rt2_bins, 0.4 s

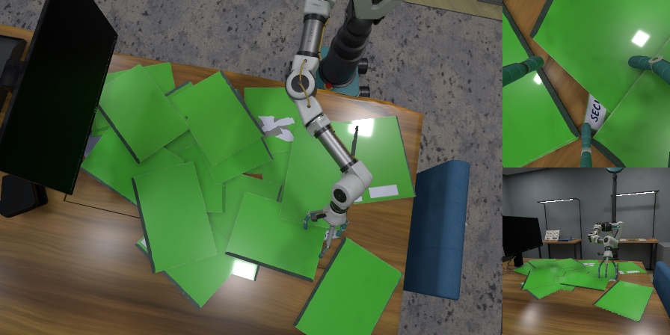R 897 -193 38, 45 -12 -88, -87 16 -47, 125, tips 0 -69 200, 60 34 199, -60 34 200. Base. Camera 983 -459 1418, -25 0 -97, -1 100 1

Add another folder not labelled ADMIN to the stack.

0 124 129 128 128 128 128 72 128 128 128 128 128 128 128 128 128 128 128 128
